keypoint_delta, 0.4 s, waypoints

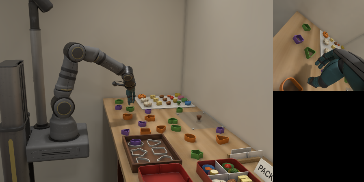R -30 460 1601, -1 100 0, 28 1 96, 35, tips 12 15 105, 18 63 106, 4 63 106. Base. Camera 547, 0 24 97, 100 -1 0

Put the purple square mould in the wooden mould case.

R423520632489500501512499502t500500500i500500500m500500500 B500500500
